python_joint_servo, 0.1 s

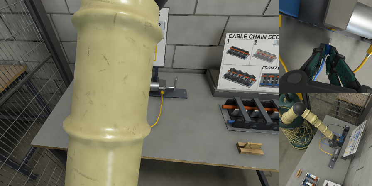R joints 146 9 -5 104 -8 -42 6, 732 -341 62, 0 -1 -100, -15 -99 1, 14. Torso joints 526. Camera 161 -316 651, 71 -2 -70, -5 -100 -3
arm.servo_j([2.550, 0.164, -0.088, 1.812, -0.146, -0.726, 0.096])
arm.gripper.move(0.014)
torso.move(0.526)

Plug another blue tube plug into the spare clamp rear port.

arm.servo_j([2.544, 0.165, -0.088, 1.809, -0.145, -0.718, 0.097])
arm.gripper.move(0.000)
